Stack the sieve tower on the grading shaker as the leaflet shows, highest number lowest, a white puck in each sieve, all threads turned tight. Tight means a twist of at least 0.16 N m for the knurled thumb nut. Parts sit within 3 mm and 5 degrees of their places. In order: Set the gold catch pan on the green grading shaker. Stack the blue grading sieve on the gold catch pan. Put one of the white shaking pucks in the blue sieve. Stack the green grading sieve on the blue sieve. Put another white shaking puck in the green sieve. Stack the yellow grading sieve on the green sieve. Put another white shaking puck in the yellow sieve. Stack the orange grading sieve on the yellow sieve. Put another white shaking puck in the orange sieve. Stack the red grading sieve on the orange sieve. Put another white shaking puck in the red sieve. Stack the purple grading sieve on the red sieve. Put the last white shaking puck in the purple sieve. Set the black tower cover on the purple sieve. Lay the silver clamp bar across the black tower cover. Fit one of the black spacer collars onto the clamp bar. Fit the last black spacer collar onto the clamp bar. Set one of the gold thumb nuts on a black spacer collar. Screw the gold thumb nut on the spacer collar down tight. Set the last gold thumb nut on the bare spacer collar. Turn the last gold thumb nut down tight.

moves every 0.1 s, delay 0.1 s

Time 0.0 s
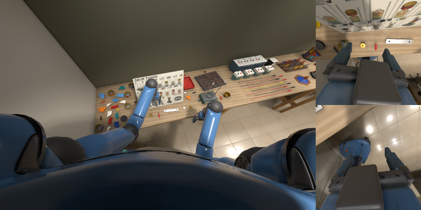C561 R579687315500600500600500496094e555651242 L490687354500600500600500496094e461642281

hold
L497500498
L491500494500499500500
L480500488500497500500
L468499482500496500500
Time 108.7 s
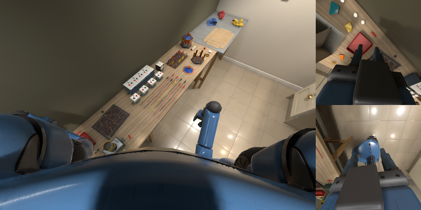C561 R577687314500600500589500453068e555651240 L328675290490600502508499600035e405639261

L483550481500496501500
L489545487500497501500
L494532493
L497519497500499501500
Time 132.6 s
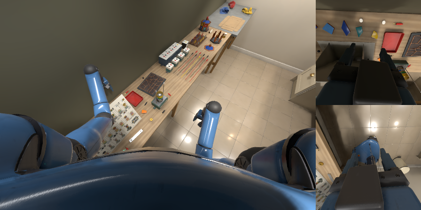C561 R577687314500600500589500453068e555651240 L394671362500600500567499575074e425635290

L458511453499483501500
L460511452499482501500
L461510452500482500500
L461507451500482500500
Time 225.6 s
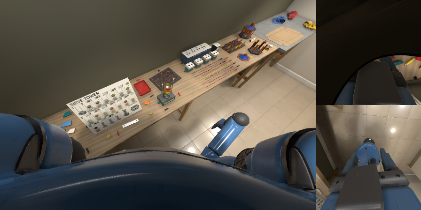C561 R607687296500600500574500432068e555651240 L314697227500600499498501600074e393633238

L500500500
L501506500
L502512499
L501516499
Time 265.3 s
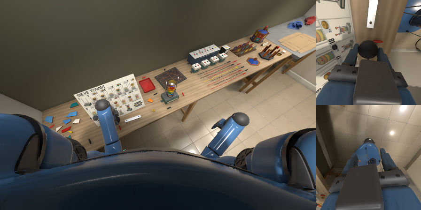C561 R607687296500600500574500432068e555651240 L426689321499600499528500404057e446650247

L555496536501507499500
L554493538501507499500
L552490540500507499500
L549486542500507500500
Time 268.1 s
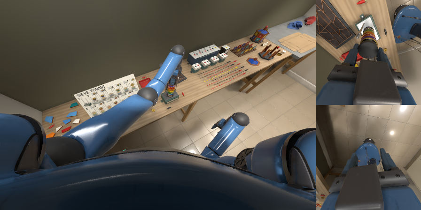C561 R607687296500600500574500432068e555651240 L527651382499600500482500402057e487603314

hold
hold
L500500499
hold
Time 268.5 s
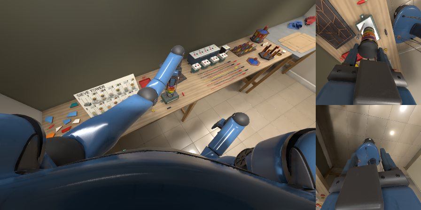C561 R607687296500600500574500432068e555651240 L527651382500600500482500402057e487603313

hold
hold
L499500499
L499501498
L499503498
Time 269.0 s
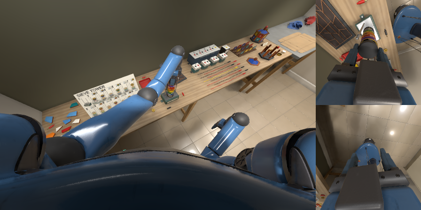C561 R607687296500600500574500432068e555651240 L527651381499600500482500402057e487603313

L500504499
L500504500
L500504500
L500503500
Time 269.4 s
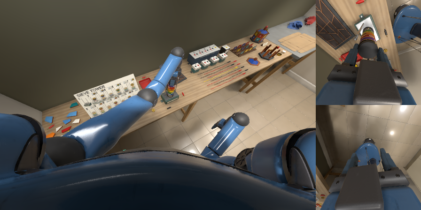C561 R607687296500600500574500432068e555651240 L527653381499600500482500402057e487604313

hold
hold
L500500500500500500512
hold
hold
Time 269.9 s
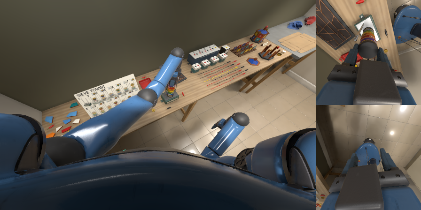C561 R607687296500600500574500432068e555651240 L527654381500600500482500402057e487604313

hold
hold
hold
L500496499
L500489499
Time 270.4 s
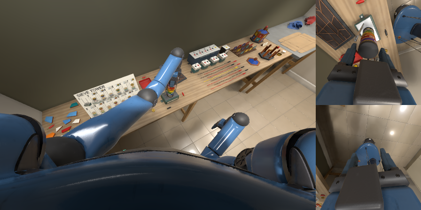C561 R607687296500600500574500432068e555651240 L527654381500600500482500402069e487604313

L499479502
L497468506
L491467513500498500500
L484476523500496500500
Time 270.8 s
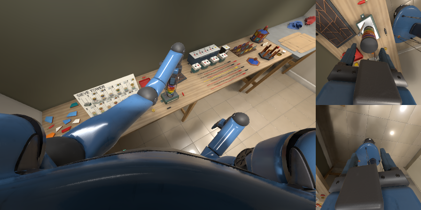C561 R607687296500600500574500432068e555651240 L526643383500600500483500402069e487599316

L476493528500494500471
L469511528500492500500
L465525517500491500500
L464532497500492500500
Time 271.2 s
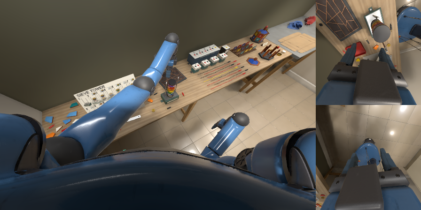C561 R607687296500600500574500432068e555651240 L514643394500600500493500400069e480593322

L464536480501493500500
L465537468501493500500
L466536460500494500500
L466536457500494500500
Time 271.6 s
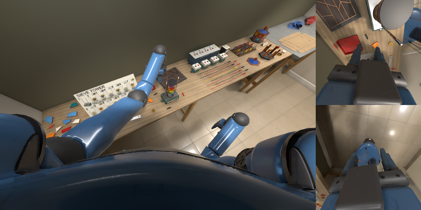C561 R607687296500600500574500432068e555650240 L499659384500600500504500400040e470619308

L466535457500493500500
L464534457499493500500
L463531456499493500500
L461527456500493501500
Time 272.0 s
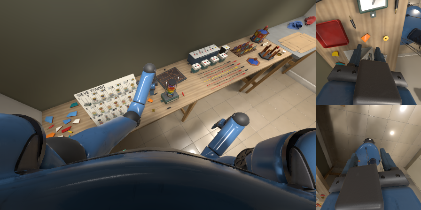C561 R607687296500600500574500432068e555651240 L485672368500600500513500401040e462634294

L459523456500493501500
L457519456499493500500
L456517456499493500500
L455517457500493500500
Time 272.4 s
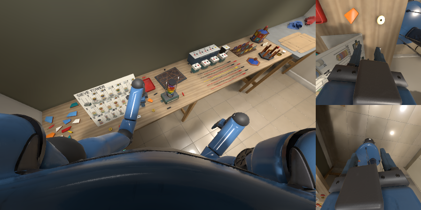C561 R607687296500600500574500432068e555651240 L465684346500600500525500403040e450648267

L458520460500493500500
L466526468499495501500
L476528478499497501500
L488522489
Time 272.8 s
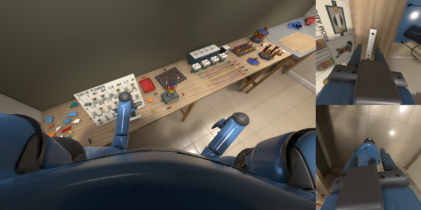C561 R607686296500600500574500432068e555651240 L449692331500600500533500406040e447650253

L496513497
L499507500
L500504500
L500502500
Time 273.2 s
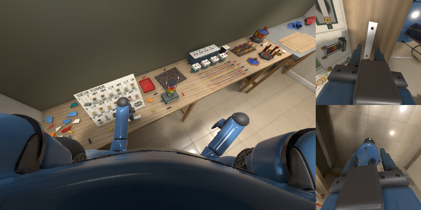C561 R607687296500600500574500432068e555651240 L446699328500600500534500406040e446650248

L500500500500499500500
hold
hold
L501505499
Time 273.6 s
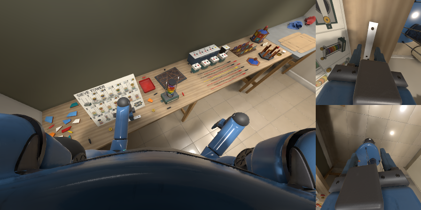C561 R607687296500600500574500432068e555651240 L446700328500600500535500406040e447650249

L502511498500499500500
L502515499
L501516499
L501512500
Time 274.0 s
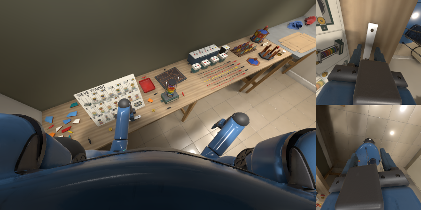C561 R607687296500600500574500432068e555651240 L447705328500600500536500407040e447650248

L500507500500499500460
L500503500
hold
hold
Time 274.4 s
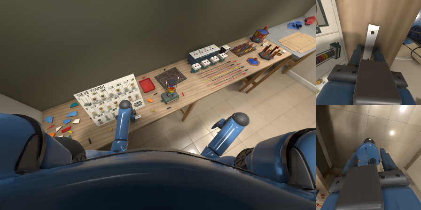C561 R607687296500600500574500432068e555651240 L447708327500600500537500407040e447650248

hold
hold
hold
hold
L500493500501501500500
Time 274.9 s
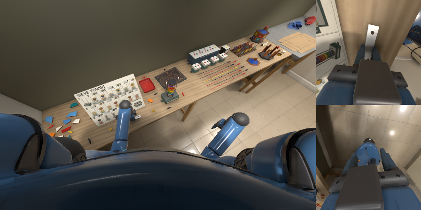C561 R607687296500600500574500432068e555651240 L447708327500600500537500407023e447650248

L501486501
L507481508
L516476517500499500500
L525472527
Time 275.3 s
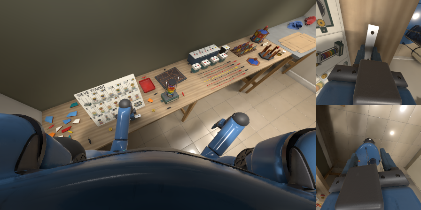C561 R607686297500600500574500432068e555651240 L449701330500600501536501407023e447650252

L533468536500499500500
L537467541500498500500
L537467542
L537466542500499499500
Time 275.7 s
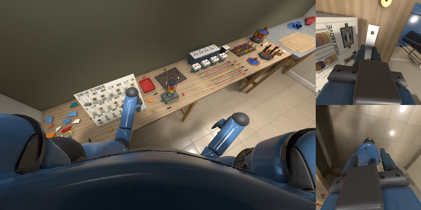C561 R607687296500600500574500432068e555651240 L461689343499600501538501408023e450648266

L537466541500498499500
L537465540500498500500
L538464539500498500500
L539463537501498500500
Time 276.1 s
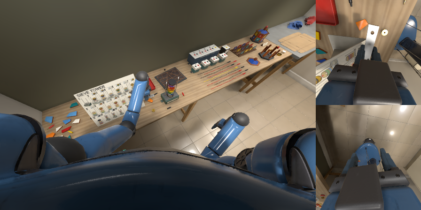C561 R607687296500600500574500432068e555651240 L478674362500600500540500409023e458638288

L540462535501498499500
L540462534500497499500
L541462533
L543462531501498500500
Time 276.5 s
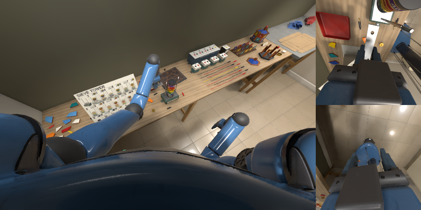C561 R607687296500600500574500432068e555651240 L495658378500600500544500410023e469622306

L545463526
L544466513
L540472500
L530483493
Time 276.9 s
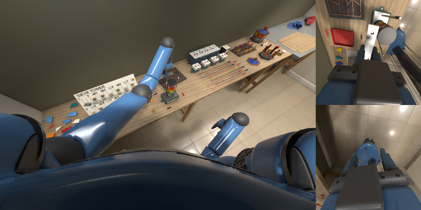C561 R607687296500600500574500432068e555650240 L517641388500600500546500411023e484597318

L518494492
L508501495
L501503499
L499505501
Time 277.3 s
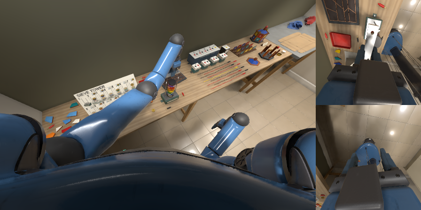C561 R607687296500600500574500432068e555651240 L524638386500600501546501411023e486596317

L500506501
L500505500
L500503499
L500502499
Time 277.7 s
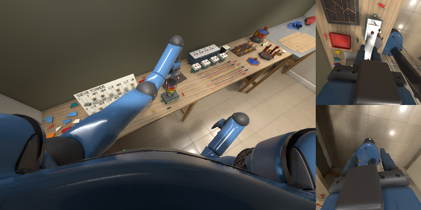C561 R607687296500600500574500432068e555651240 L524641386500600500546500411023e486597317

hold
hold
hold
L500500499
L501500497500499500500
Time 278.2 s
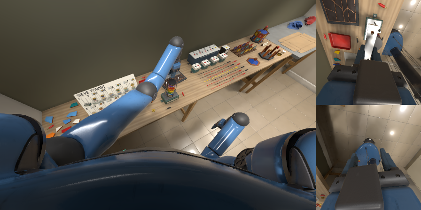C561 R607687296500600500574500432068e555651240 L524642386500600501546501411023e486597317

L502499496
L502499495
L502500495
L502500496
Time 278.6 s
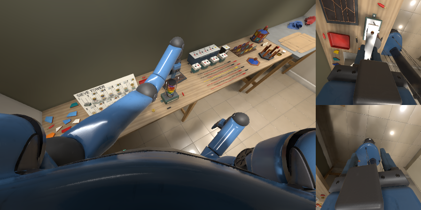C561 R607687296500600500574500432068e555651240 L524642385500600501546501411023e486599316

L502499497
L502499496
L501500496500499500500
L501500496
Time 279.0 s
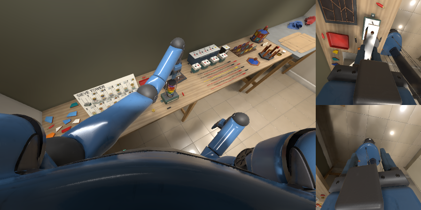C561 R607687296500600500574500432068e555651240 L526642383500600501546501411023e487600315

L502500496
L502500496
L501500497
hold
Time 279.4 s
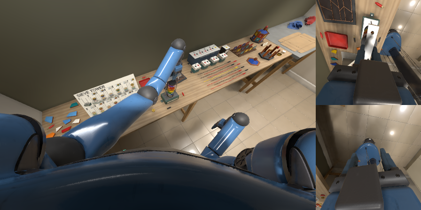C561 R607687296500600500574500432068e555651240 L526642382500600501547501412023e487602314

L500501499
L500503499
L500505500
L500505500
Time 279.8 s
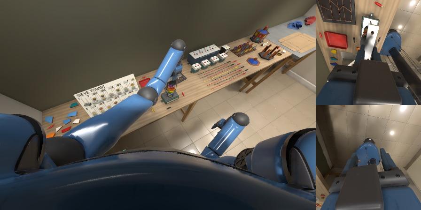C561 R607687296500600500574500432068e555651240 L526643381500600501547501412023e487602314

L500504500
L500504500
L500504499
L500505499
